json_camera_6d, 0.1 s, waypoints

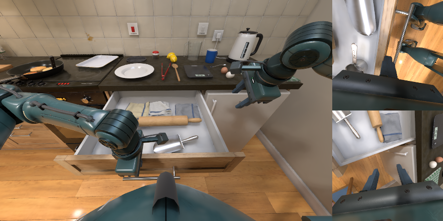R 261 -45 401, 0 35 94, 1 -94 35, 50. L -91 176 369, 0 68 74, 0 74 -68, 0. Base. Head 0 41. Camera 473, 0 -75 -66
{"right": {"position": [0.261, -0.045, 0.401], "rotation": [-1.000, -0.008, 0.003, 0.009, -0.935, 0.353], "gripper": 0.050}, "left": {"position": [-0.091, 0.176, 0.369], "rotation": [1.000, -0.006, -0.002, 0.003, 0.738, -0.675], "gripper": 0.000}, "base": [0.000, 0.000, 0.000], "head": [-0.001, 0.720]}

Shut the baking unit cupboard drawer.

{"right": {"position": [0.261, -0.045, 0.402], "rotation": [-1.000, -0.008, 0.003, 0.009, -0.935, 0.354], "gripper": 0.050}, "left": {"position": [-0.091, 0.173, 0.372], "rotation": [1.000, -0.006, -0.001, 0.004, 0.742, -0.670], "gripper": 0.000}, "base": [0.000, 0.000, 0.000], "head": [0.001, 0.720]}
